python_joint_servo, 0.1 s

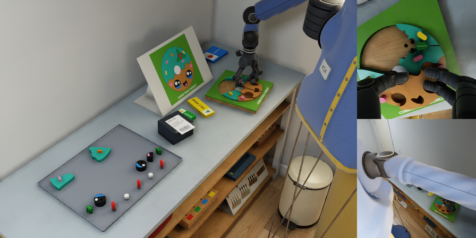R joints 91 129 -124 115 -61 -12 -127, 100 -754 42, 0 5 -100, -94 -34 -1, 32, tips 0 -28 159, 15 26 160, -15 26 160. Torso joints 858. Camera 851 950 1276, -18 -76 -63, -98 22 1
arm.servo_j([1.595, 2.254, -2.159, 2.015, -1.071, -0.205, -2.217])
arm.gripper.move(0.032)
arm.move_thumb(0.000, -0.028, 0.159)
arm.move_index(0.015, 0.026, 0.160)
arm.move_middle(-0.015, 0.026, 0.160)
torso.move(0.858)

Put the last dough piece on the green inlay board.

arm.servo_j([1.597, 2.251, -2.165, 2.011, -1.067, -0.205, -2.217])
arm.gripper.move(0.017)
arm.move_thumb(0.000, -0.020, 0.155)
arm.move_index(0.015, 0.019, 0.158)
arm.move_middle(-0.015, 0.019, 0.157)
